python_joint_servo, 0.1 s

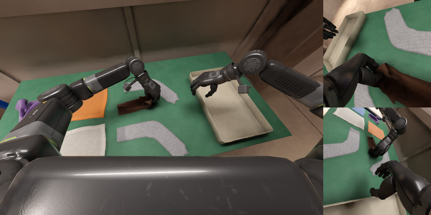R joints 62 66 -65 117 97 -61 -29, 380 -194 972, 0 1 -100, 27 96 1, 46, tips 15 16 124, 21 77 125, 4 77 125, -13 78 122, -28 80 109. L joints 62 29 -72 91 86 -78 -58, 418 62 869, 8 17 -98, 39 90 19, 4, tips 17 -41 123, 21 -61 126, 4 -58 126, -13 -53 122, -28 -54 109. Torso joints 333. Base. Head 0 60. Camera 66 -1 1406, 48 0 -88, 0 -100 0
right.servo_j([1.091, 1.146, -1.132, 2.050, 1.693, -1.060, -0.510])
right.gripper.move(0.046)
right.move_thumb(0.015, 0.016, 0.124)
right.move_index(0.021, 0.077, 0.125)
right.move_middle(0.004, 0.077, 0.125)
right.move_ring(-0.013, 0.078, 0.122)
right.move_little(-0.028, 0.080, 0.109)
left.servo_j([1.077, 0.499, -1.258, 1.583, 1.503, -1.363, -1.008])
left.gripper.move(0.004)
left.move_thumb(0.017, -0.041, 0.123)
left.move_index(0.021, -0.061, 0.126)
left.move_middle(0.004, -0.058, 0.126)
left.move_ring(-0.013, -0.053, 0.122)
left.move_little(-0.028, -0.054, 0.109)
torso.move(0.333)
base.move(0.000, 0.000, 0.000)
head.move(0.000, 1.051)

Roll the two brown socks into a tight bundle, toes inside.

right.move_index(0.021, 0.078, 0.125)
left.servo_j([1.041, 0.547, -1.204, 1.591, 1.564, -1.323, -1.014])
left.gripper.move(0.000)
left.move_thumb(0.019, -0.069, 0.108)
left.move_index(0.020, -0.039, 0.117)
left.move_middle(0.005, -0.047, 0.120)
left.move_ring(-0.012, -0.052, 0.121)
